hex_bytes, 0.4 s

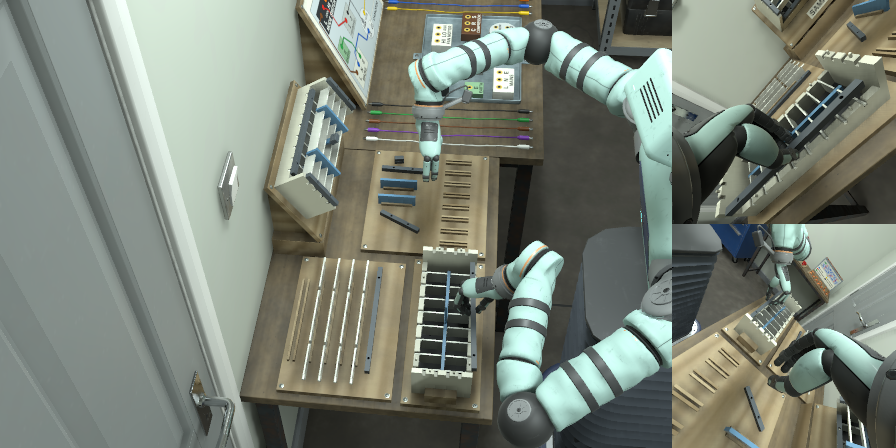R 117 1351 1271, 0 100 0, -13 0 -99, 14, tips 12 26 104, 18 53 106, 3 53 105. L 181 1452 995, -5 100 3, 99 5 -15, 6, tips 13 -29 105, 17 -48 106, 3 -47 105. Base. Camera 1523, -5 76 64, 100 6 0

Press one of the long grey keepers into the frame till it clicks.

800800800800800800D258008008008008008008008008008047FA85682B87B877FFF800800800800800800800800800800800800
